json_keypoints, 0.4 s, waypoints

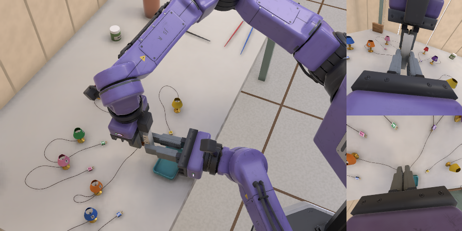R 517 -289 63, -9 -7 -99, -61 -78 11, 7. L 486 -261 71, 80 -59 -3, -59 -80 11, 19. Camera 590 196 774, -20 -58 -79, -94 33 -1
{"right": {"points": [527.8, -280.6, 182.0, 525.2, -278.4, 61.3, 508.7, -299.3, 64.2]}, "left": {"points": [389.4, -190.1, 74.0, 474.3, -277.1, 72.9, 497.3, -245.8, 68.6]}}

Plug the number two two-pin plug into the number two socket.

{"right": {"points": [525.4, -278.8, 182.2, 520.4, -279.5, 61.9, 508.1, -295.1, 64.2]}, "left": {"points": [389.3, -190.0, 74.0, 479.9, -269.3, 71.8, 491.7, -253.3, 69.6]}}
